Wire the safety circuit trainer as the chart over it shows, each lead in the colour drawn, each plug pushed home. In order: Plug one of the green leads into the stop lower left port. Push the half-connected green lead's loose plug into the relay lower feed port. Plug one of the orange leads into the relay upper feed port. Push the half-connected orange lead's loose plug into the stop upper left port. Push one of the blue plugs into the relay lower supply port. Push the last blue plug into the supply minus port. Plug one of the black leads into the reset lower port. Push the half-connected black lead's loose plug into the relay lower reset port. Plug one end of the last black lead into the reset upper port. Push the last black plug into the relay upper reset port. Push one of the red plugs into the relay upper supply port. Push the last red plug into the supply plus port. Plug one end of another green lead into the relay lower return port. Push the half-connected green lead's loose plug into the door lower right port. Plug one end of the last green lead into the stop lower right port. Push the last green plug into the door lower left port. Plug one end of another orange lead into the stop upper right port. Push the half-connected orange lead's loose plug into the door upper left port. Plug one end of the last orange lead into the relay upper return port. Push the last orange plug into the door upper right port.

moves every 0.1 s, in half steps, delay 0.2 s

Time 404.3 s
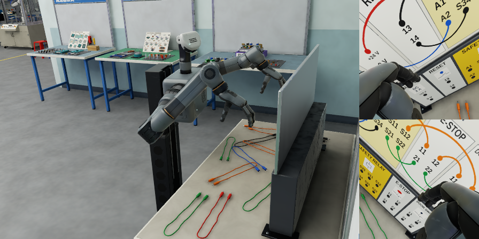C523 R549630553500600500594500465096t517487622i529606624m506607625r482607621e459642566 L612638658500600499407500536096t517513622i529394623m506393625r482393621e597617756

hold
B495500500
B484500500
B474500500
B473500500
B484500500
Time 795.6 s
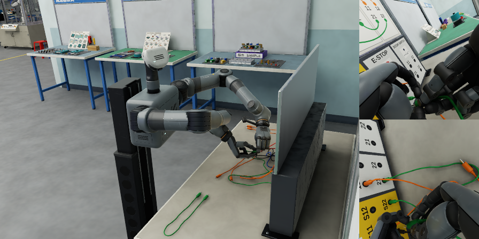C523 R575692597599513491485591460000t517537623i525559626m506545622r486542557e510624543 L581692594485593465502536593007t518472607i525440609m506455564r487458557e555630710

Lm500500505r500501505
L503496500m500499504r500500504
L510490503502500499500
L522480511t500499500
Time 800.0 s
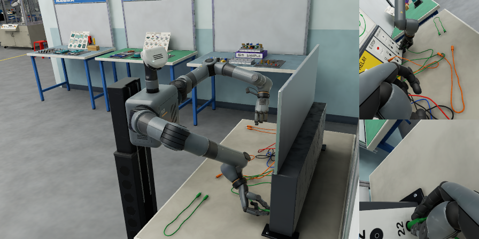C523 R570713514587524456454570446000t516538623i525559626m506544622r486543556e488629519 L593680653500600500526500597014t518475607i526432609m506456575r487460566e537619731

R517502489t504528487i498479492m500491494r500499500e507496505
R513502490t502514494i499492497m500504499r500498503
R508502494t501493500i501506499m500521504r500497506
R500502497t500482501i501508498m500525504r500497508
R491502502t500479501i501513498m500521502r500498508 L503502498
R480500511t500485501m500514499r500500507
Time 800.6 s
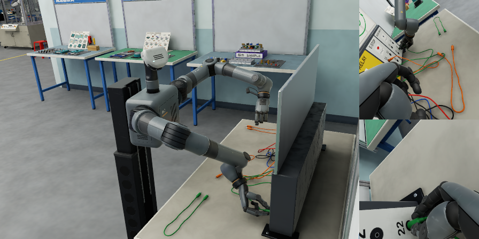C523 R570713514587523456454571446000t517539622i525562626m506549622r487541559e488628519 L594680652500600500526500597014t518475607i526432609m506456575r487460566e537619731

R463496521t500495500i501506500m500507499r500501505
R447492527m500503500r500501502
R440480527502502499500t500501500r500500499 L499500498
R435464521t500501500i500499500r500500498
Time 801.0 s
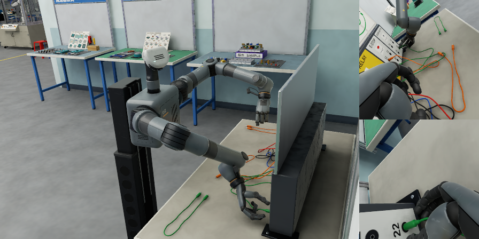C523 R566713516587523456454570446038t517519624i526574624m506573624r487540568e486627518 L594680652500600500526500597014t518475607i526432609m506456575r487460566e537619731

R431450496503506498500e443458479 L500500500
R427444469505508496500
R422444447508510497500
R421448435508512497500
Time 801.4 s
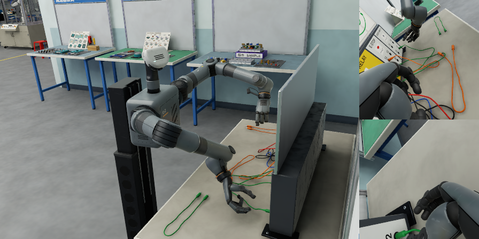C523 R554708520587523456454571447037t517520624i526573624m506573625r487540567e477621514 L594680652500600500526500597014t518475607i526432609m506456575r487460566e538619731

R421450430508514497500
R425450432506512495500
R424448433506512495500
R422446431508512497500
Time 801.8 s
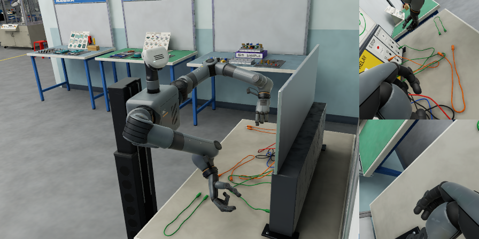C523 R535695507583524449452576456036t517520624i526573624m506573625r487540567e451615510 L594680652500600500526500597014t518475607i526432609m506456575r487460566e538619731

R421448433508514497500
R425452435506512495500
R439460446505510496500e404524543
R456472461503508498500
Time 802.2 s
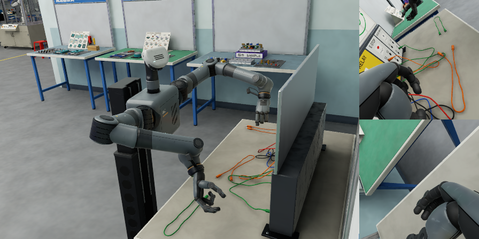C523 R519684493579524444450580465036t517520624i526573624m506573625r487540567e421615515 L594680652500600500526500597014t518475607i526432609m506456575r487460566e538619731

R478486479
hold
hold
hold
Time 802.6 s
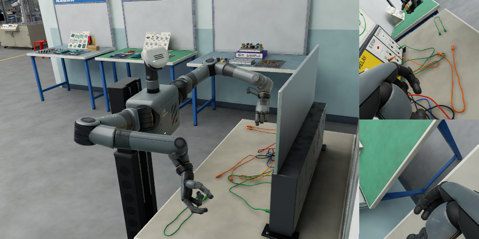C523 R509678484576525440451582471036t517520624i526573624m506573625r487540567e406619522 L594680652500600500526500597014t518475607i526432609m506456575r487460566e538619731

hold
B500500497
B500500491
B500500482
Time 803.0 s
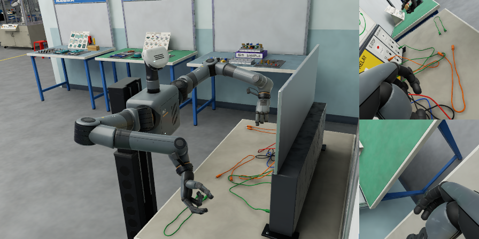C523 R509678484576524440451582470036t517520624i526573624m506573625r487540567e406619522 L594680652500600500526500597014t518475607i526432609m506456575r487460566e538619731

B500500475
R496500498502500499500 B500500468
L498498497 B500500463
B500500457
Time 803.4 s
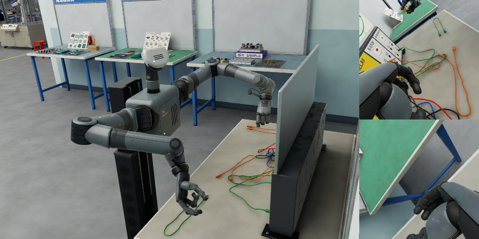C523 R504678482574524438450582472036t517520624i526573624m506573625r487540567e401619524 L595680648500600500529500596014t518475607i526432609m506456575r487460566e541619727

L500500497 B500500452
B500500446
B500500440
B500500436
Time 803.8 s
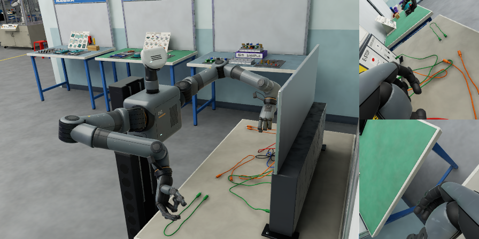C523 R482678476565524428447582479036t517520624i526573624m506573625r487540567e387620531 L594680627500600500541500591014t518475607i526432609m506456575r487460566e552619715

R497500500 B500500431
B500500427
B500500423
B500500420
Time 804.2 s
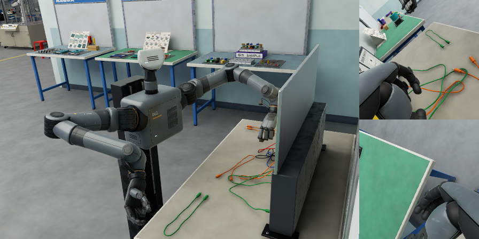C523 R451678472551524417444582490036t517520624i526573624m506573625r487540567e368620544 L590680600500600500558500582014t518475607i526432609m506456575r487460566e564619694

B500500418
L499498498 B500500415
R498498501500502500500 B500500414
B500500413
